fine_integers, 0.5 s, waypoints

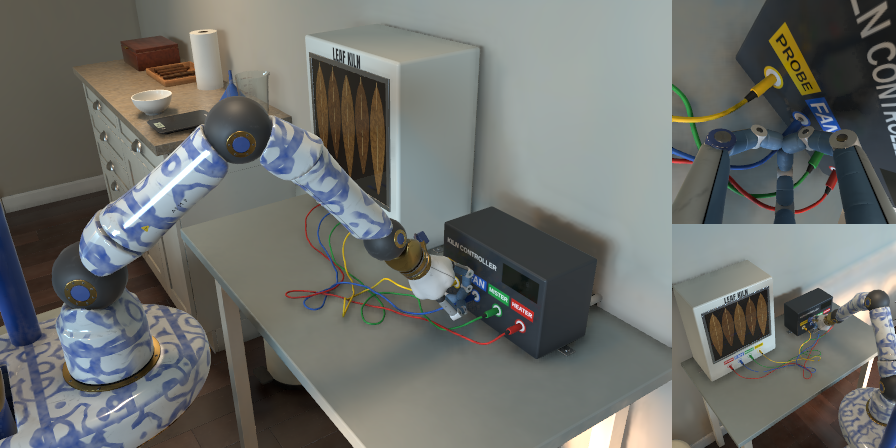R 687 -155 50, 67 -4 -74, 32 -89 33, 1, tips 0 -9 133, 5 3 130, -8 6 133. Base. Camera -9 -946 758, 42 78 -46, 87 -50 -5
68699,-15523,4985,26781,6295,10239,96,0,-929,13256,496,312,12951,-815,627,13301,0,0,0

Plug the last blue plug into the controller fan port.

70285,-15563,5137,26814,6194,10180,0,0,270,12456,-611,-389,12056,633,-374,12003,63,7,-9
